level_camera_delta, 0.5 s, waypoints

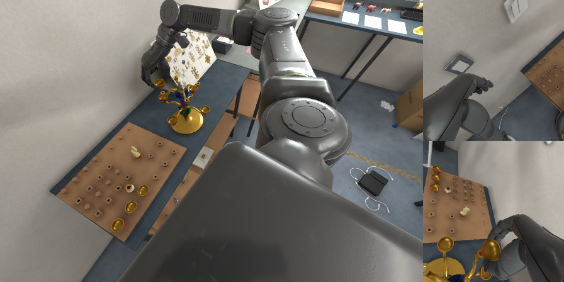R -196 429 543, 0 100 0, -88 0 -47, 35, tips 14 21 124, 24 70 125, 7 71 125, -10 43 56, -22 42 51. L -509 157 -8, 21 97 -15, 79 -26 -56, 96, tips 15 12 123, 21 -106 124, 4 -106 125, -13 -107 122, -28 -104 102. Base. Head -55 57. Camera 698, 0 84 54, 100 0 0

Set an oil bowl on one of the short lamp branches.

R500517500500500501485t501520495i498490498m500490497r500500500l500500500 L500500500500500500500 B500500500
